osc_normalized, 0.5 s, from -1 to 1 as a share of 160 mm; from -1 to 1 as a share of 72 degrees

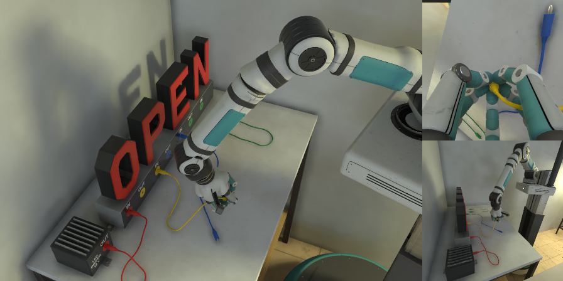R 436 309 80, -20 -39 -90, 98 -6 -20, 7, tips 0 -12 143, 12 -4 143, 6 10 143, -7 9 142, -11 -4 143. Base. Camera -34 977 1117, 44 -56 -70, -78 -62 0

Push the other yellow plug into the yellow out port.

[0.190, 0.126, 0.096, 0.124, -0.144, 0.400, 1.00, 0.000, 0.000, 0.000, 0.000, 0.000, 0.000, 0.000, 0.000, 0.000, 0.000, 0.000, 0.000, 0.000, 0.000, 0.000, 0.000, 0.000, 0.000]
